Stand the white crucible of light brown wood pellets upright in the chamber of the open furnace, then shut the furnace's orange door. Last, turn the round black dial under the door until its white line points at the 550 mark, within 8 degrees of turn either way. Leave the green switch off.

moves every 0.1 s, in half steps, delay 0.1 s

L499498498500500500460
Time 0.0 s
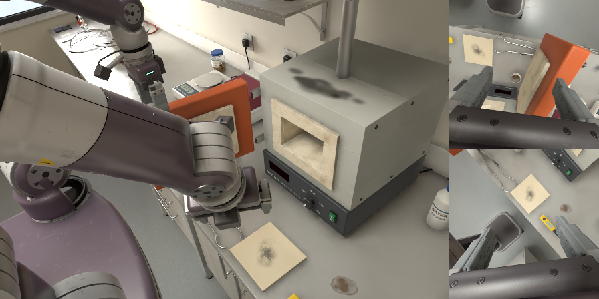C540 R495604335504590544600494505094e449510278 L450599410500600500444500583094e408509367

R500504508500502500500 L499502504501498498460
R502512522499504498500 L497504513502494493460
R504524545499508498500 L493508529501488489460
R504536567501512496500 L490510544502482485460
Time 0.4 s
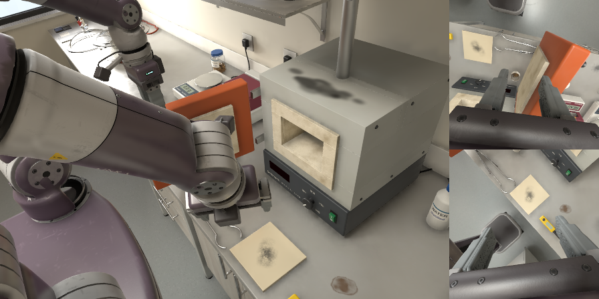C540 R496608341506590543600493501094e453510281 L449600414506600501439503579009e408509367

R501548585502516493500 L486508560503476481480
R497552594504518491500 L482500569500472479500
R493554595506518490500 L479494574498472478500
R489556596509518489500 L480490576495470476500
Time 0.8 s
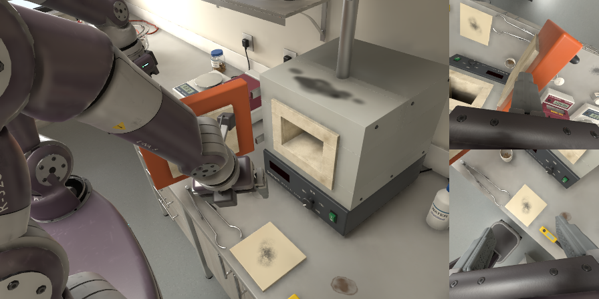C540 R496618358515589543599488490094e464513297 L447601427519598503428512568000e408510372

R490556592516518489500 L479492572496470478500
R491556586520518490500 L479494566498472480500
R492558581522516490500 L479498560501474481500
R491564581526516491500e487610528 L483498557503474481500e495502520
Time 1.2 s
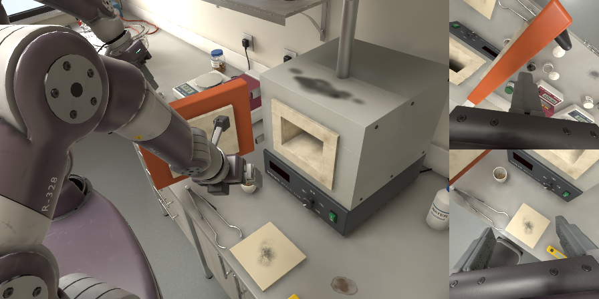C540 R494631378527582550595483476094e464530307 L442600442533594505418526552000e407511381

R492568583531514491500e490612532 L487498551503476482500e496502514
R491570581533514493500e491608542 L490500538501484487500e495502512
R491572581533512493500e493604558 L492500525500490492500e497502511
R491570581535510492500e495598570 Le498500507
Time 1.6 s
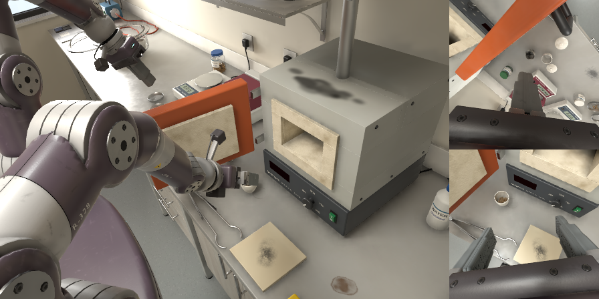C540 R493648398539567564591485461094e462552318 L440600451541590511415534541000e406513385

R490570582538510494500e493600581 L500498500e501500504
R489568580540510495500e491606579 Le501500502
R492566575540508495500e491616565 Le498500501
R493560564538506496500e489620543 Le500500500
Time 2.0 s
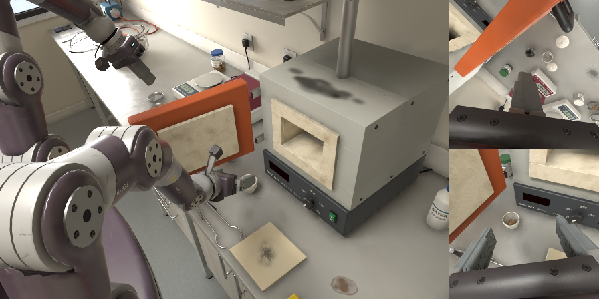C540 R491661413545549574587492452094e461574334 L440600451541590511415534541000e406513386

R492546546532504495500
R493532527524502497500
R496518514516502500500
R499506502
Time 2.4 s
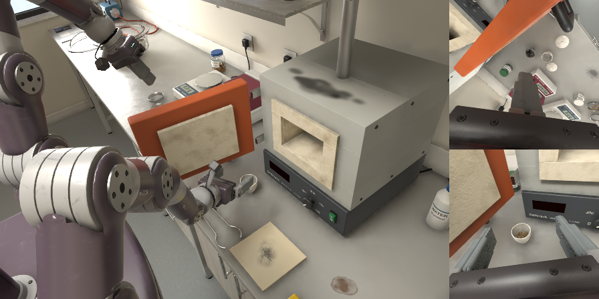C540 R490669421548535580586500449094e459590338 L440600451541590511415534541000e406513386

R499500498
hold
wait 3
R498496494 L500496494
L500496492
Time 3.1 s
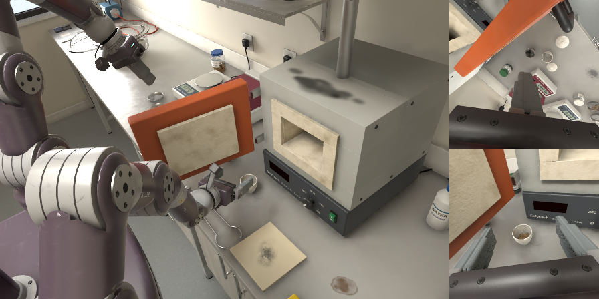C540 R490669421548534581586500449094e459590338 L440600451541590511415534541000e406513386

hold
hold
hold
R499500498 L499500498
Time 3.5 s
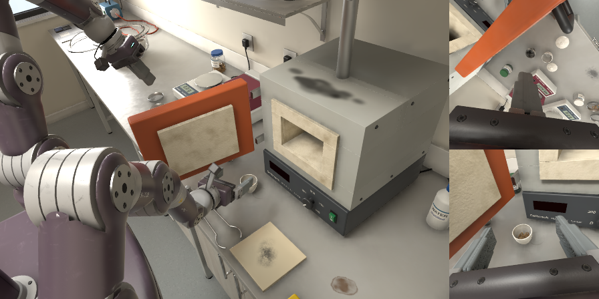C540 R490669421548534581586500449094e459590338 L440600451541590511415534541000e406512385

R501510498e499514498 L499510496e500514500
R501528496e499530498 L499528496e500532500
R499544496e500546500 L499544496e500546500
R499550498e501552502 L501550498e501548504
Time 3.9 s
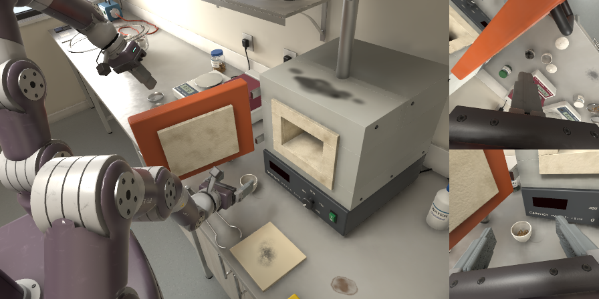C540 R490676421548534581586500449094e459596337 L440607451541590511415534541000e406518385

R499554498e501556502 L499554496e502548506
R499548498e500550500 L499548496e501546504
R499542496e500544500 L499542496e500544500
R499536496e500538500 L499534496e499544498
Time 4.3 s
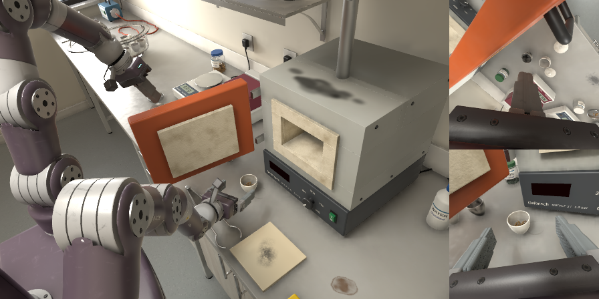C540 R490685421548534581586500449094e459607338 L440617451541590511415534541000e406528386

R499526496e499530498 L499524496e498538494
hold
hold
hold
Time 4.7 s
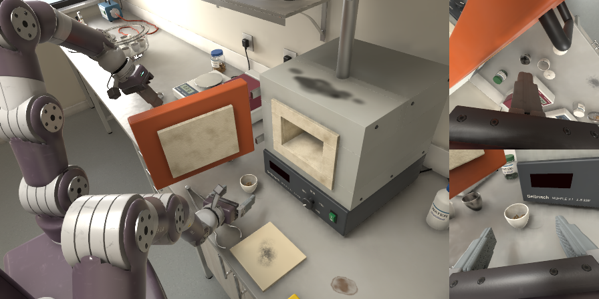C540 R490689421548534581586500449094e459610337 L440619451541590512415534541000e406532385

hold
hold
R505504509
R508512523
R514522542
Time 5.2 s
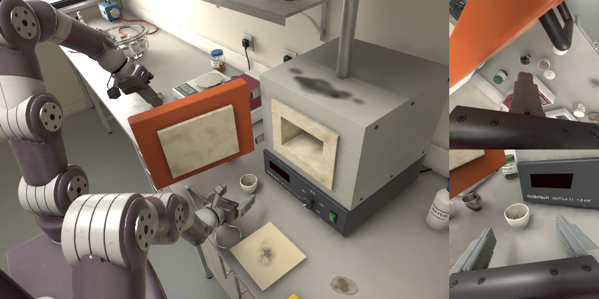C540 R490690422548534581586500449094e460613339 L440620451541590511415534541000e406532385

R516528556
R517530562
R519530559
R519526553
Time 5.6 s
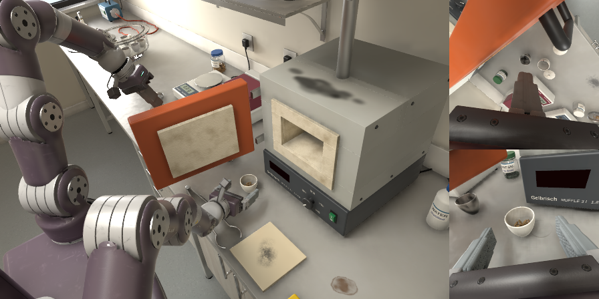C540 R494697436548534581586500448094e462624344 L440620451541590511415534541000e406532385

R519520545
R518514534
R515510523
R508504512
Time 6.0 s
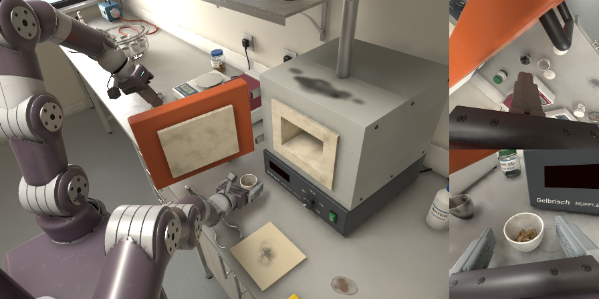C540 R498700444548534581586500448094e464633348 L440620451541590511415534541000e406532385

hold
hold
hold
R499498496500500500460
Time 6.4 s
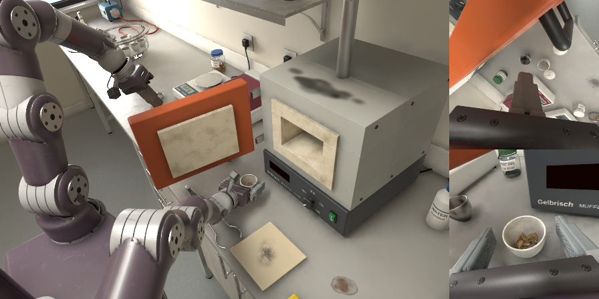C540 R499701445548534581586500449091e464633348 L440620451541590511415534541000e406532385

R499498498500500500460
R499498498500500500477
hold
hold
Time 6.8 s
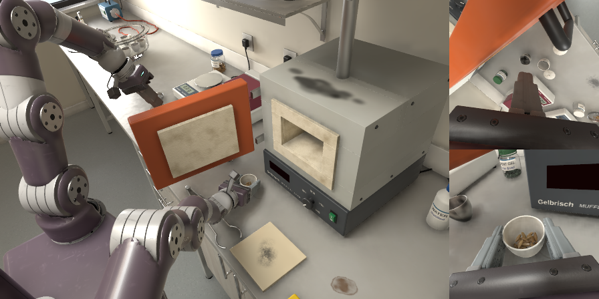C540 R499701445548534581586500449059e464633348 L440620451541590511415534541000e406532385

hold
R502492493500500500490
R509480489500504500500
R520462482500508500500
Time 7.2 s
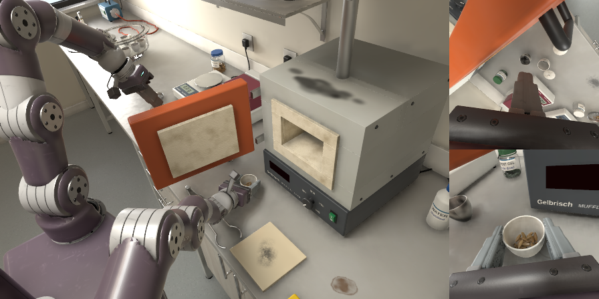C540 R499699444549534580585500448059e464631348 L440620451541590511415534541000e406532385

R530446473500514500500
R538430465500518500500
R543420459500520500500
R543412455499522498500
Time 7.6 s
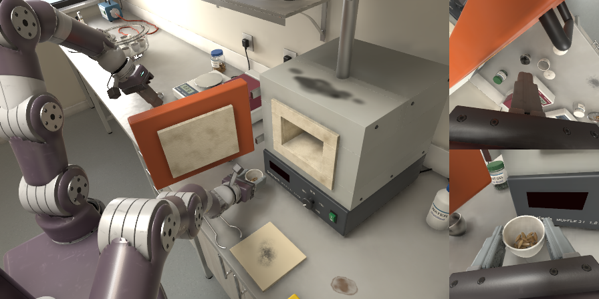C540 R507686438557535574579500439059e466617346 L440620451541590511415534541000e406532385

R545412454499522498500
R545412452502522499500
R544412450502520499500
R542414451500520500500
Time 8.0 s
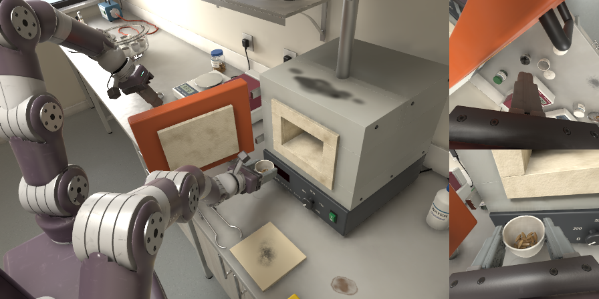C540 R517666427568534565569500428059e467600342 L440620451541590511415534541000e406532385

R544412450499520498500
R540416451499518498500
R535424455500516500500
R529438463500514500500
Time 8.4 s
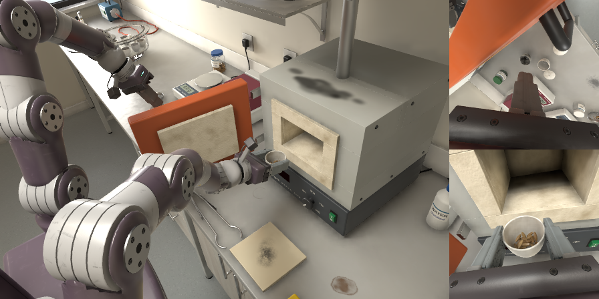C540 R525650418575534556560500420059e469585337 L440620451541590511415534541000e406532385

R521454471500512500500
R514472482
R506486490
hold
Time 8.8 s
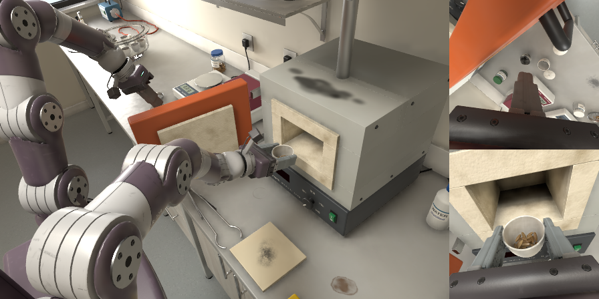C540 R527646415577534553557500418059e469580334 L440620451541590511415534541000e406532385

hold
hold
R501498498
R512498505
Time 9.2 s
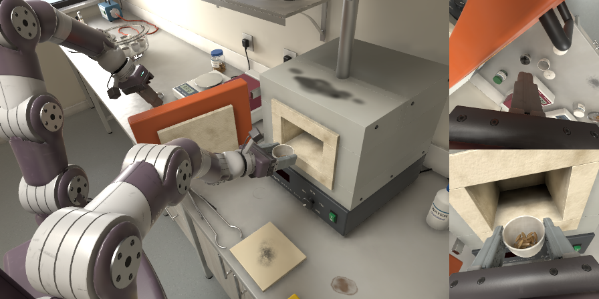C540 R527646415577534553557500418059e469580334 L440620451541590511415534541000e406532385

R527498515
R545498527
R558498536
R563498541
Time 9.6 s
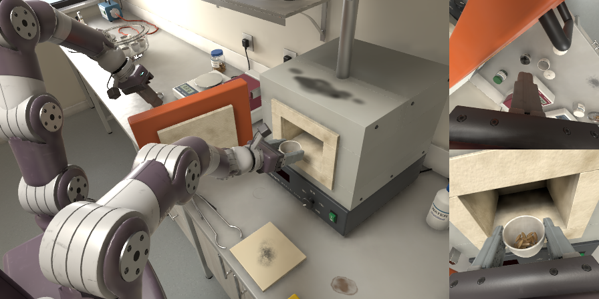C540 R536646421578535553556500417059e474584338 L440620451541590511415534541000e406532385

R566496542
R563496541
R560498537
R545504529
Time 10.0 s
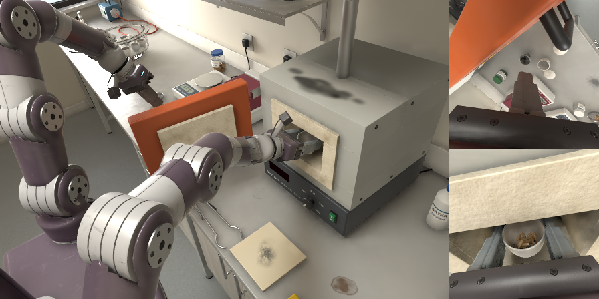C540 R549646430578535553556500417059e481591344 L440620451541590511415534541000e406532385

R530510517
R512512507
R504512499
R499506496
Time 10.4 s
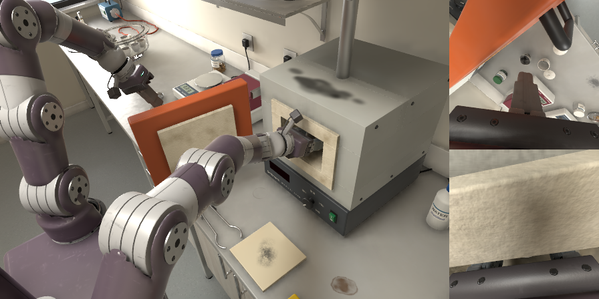C540 R553649433577534553557500418059e484596346 L440620451541590511415534541000e406532385

hold
hold
hold
R499500496500500500523
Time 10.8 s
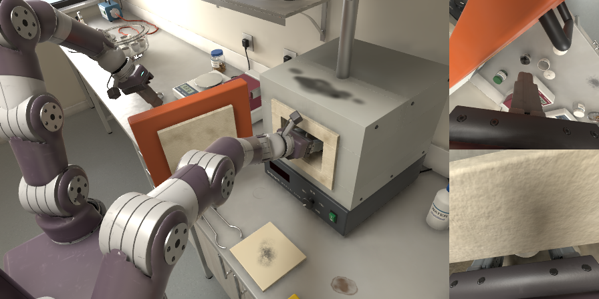C540 R553649433577534553557500418061e484597346 L440620451541590511415534541000e406532385

hold
hold
hold
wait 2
R494496493
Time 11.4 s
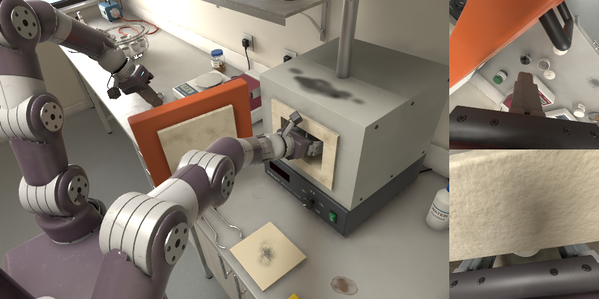C540 R553649433577534553557500418082e484597346 L440620451541590511415534541000e406532385

R486496487
R471496477
R453494465
R438492455
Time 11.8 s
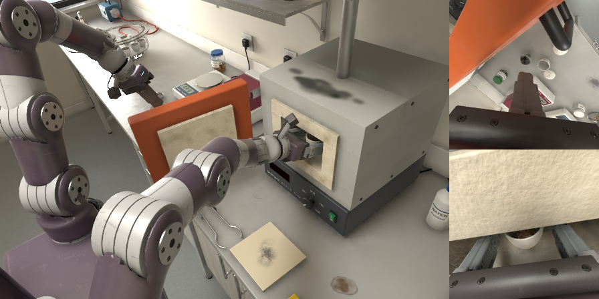C540 R546649428577534554557500418082e480593344 L440620451541590511415534541000e406532385

R427492448
R425492446
R434494450
R448496461
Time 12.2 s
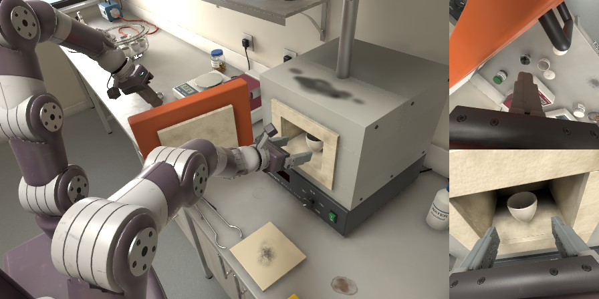C540 R532647418577534554557500418082e472584337 L440620451541590511415534541000e406532385

R463496471
R479498483
R489498491
hold
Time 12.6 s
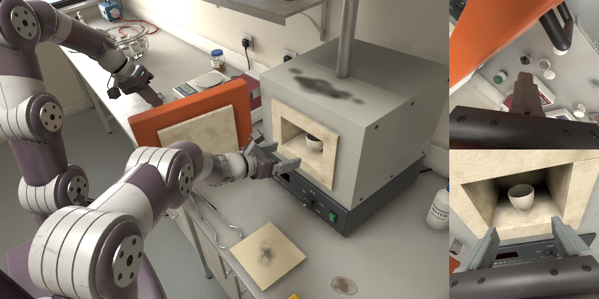C540 R528647416577534553557500418082e469582335 L440620451541590511415534541000e406532385

hold
hold
R503506487495500497482
R507518473490500493500
R510530456482498488500
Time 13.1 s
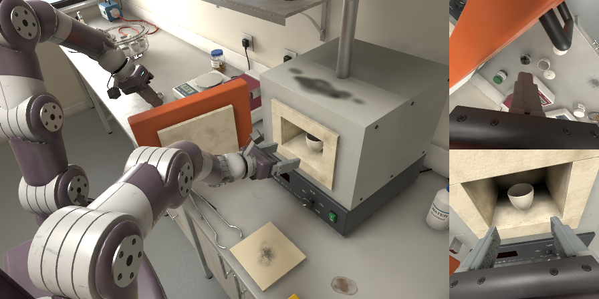C540 R528648414578534553557497418064e470582334 L440620451541590511415534541000e406532385

R512540440475496486500
R512546430470494483500
R511548426468492482500
R509548427466492482500
